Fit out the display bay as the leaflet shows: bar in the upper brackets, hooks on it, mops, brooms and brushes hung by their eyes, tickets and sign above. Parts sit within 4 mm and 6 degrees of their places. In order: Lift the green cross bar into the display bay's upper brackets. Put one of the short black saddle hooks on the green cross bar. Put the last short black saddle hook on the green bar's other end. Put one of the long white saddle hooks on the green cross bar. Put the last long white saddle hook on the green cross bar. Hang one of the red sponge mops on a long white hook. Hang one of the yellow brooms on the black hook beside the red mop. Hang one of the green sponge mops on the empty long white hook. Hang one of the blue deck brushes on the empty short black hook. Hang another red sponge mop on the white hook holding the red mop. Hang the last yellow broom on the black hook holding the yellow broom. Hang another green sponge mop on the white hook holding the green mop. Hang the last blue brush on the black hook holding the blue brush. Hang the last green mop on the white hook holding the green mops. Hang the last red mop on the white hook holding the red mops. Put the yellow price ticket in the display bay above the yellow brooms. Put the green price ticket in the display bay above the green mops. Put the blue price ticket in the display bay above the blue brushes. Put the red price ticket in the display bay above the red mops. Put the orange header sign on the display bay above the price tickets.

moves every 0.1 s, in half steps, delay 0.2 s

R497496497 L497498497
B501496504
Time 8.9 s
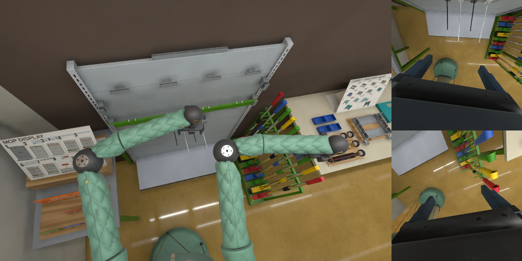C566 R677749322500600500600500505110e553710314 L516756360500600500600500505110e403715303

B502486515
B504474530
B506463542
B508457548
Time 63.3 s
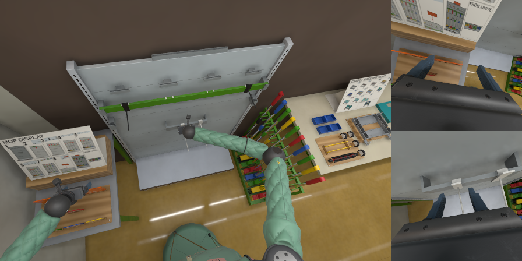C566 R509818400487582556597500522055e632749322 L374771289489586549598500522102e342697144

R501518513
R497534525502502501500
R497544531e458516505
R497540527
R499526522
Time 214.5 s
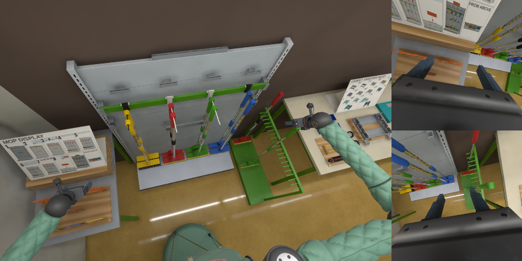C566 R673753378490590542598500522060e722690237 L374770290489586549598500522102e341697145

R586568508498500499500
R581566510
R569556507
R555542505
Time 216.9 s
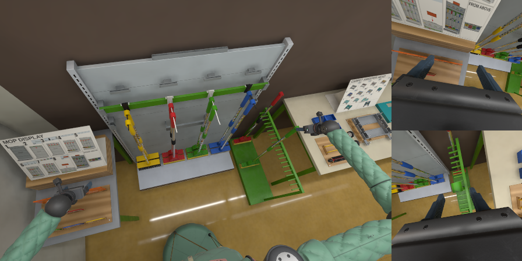C566 R702777382490591541598500522060e722692238 L374770290489586549598500522102e341697145

R494560528
R492556527
R496538518
R497518507
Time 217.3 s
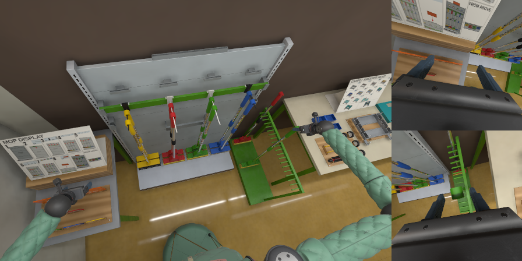C566 R700788387490591541598501522060e720696247 L374770290489586549598500522102e341697145

R498504499
hold
hold
R498496499500500500460
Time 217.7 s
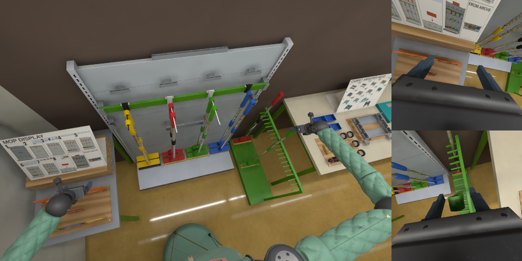C566 R700792389490591541598500522060e719698248 L374770290489586549598500522102e341697145

R498498499500500500460
R498496499500500500460
R499496497501500498460
R499494497501500498468
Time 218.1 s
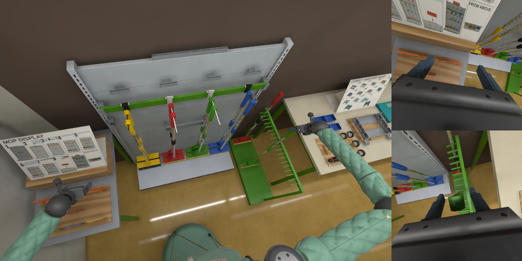C566 R700793389490591541598500522054e719698249 L374770290489586549598500522102e341697145

hold
hold
hold
hold
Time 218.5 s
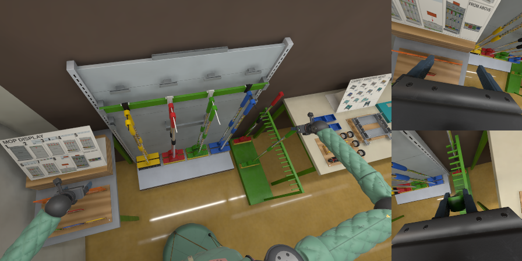C566 R700793389490591541598500522030e719698249 L374770290489586549598500522102e341697145

R499486497500500500506
R499474497
R495454496
R487442494
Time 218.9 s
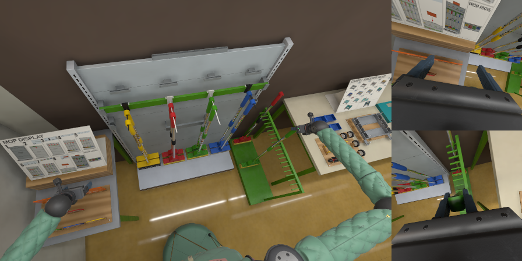C566 R700792389490591541598500522030e719698248 L374770290489586549598500522102e341697145

R472444490
R455454484
R432462480
R418464478
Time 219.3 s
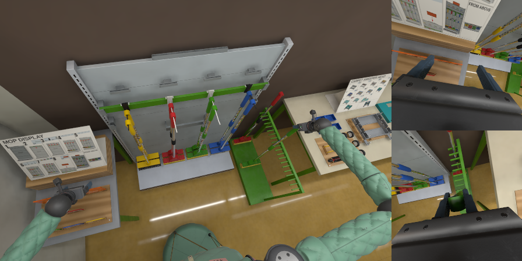C566 R698783389491591541598500522030e720696246 L374770290489586549598500522102e341697145

R411454478
R412440476
R417428474
R418422472
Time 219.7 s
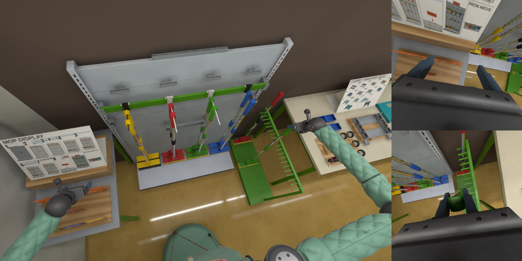C566 R680775385491591541598500522030e721694244 L374770290489586549598500522102e341697145

R416420473
R412424471
R410434471
R404440470
